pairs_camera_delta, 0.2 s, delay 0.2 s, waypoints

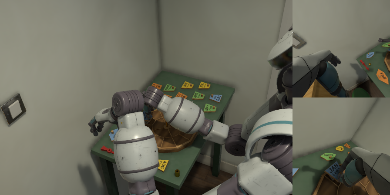R 15 92 1711, -1 76 65, 9 -65 76, 0, tips 21 44 153, 24 73 154, 9 55 79. L -133 149 1270, 8 78 62, 86 26 -43, 119, tips 21 14 152, 30 -130 154, 6 -130 154. Base. Camera 1205, -8 -78 -62

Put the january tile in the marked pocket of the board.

R: position x=+6 y=+8 z=+6 rotation rx=-0.1 ry=+0.0 rz=+0.0 grip=+1 thumb thumb_x=+1 thumb_y=+12 thumb_z=-3 index index_x=+2 index_y=-11 index_z=-4 middle middle_x=+0 middle_y=+0 middle_z=+0 | L: position x=+0 y=+1 z=+0 | base forward=+0 left=+0 turn_left=+0.0
